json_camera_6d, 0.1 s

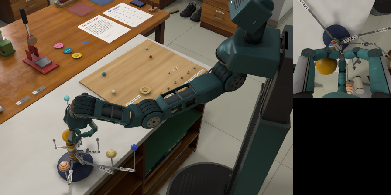R -252 151 1256, -4 71 71, 59 59 -55, 12, tips 0 -14 136, 12 7 136, -12 7 136. Base. Camera 1167, 2 -73 -69
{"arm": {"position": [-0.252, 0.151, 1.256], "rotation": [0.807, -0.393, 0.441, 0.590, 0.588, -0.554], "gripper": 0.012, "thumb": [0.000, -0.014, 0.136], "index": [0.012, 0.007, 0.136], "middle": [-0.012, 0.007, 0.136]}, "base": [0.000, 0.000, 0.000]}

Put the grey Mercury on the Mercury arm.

{"arm": {"position": [-0.253, 0.151, 1.257], "rotation": [0.801, -0.398, 0.446, 0.597, 0.584, -0.550], "gripper": 0.000, "thumb": [0.000, -0.012, 0.135], "index": [0.008, 0.004, 0.133], "middle": [-0.008, 0.004, 0.133]}, "base": [0.000, 0.000, 0.000]}
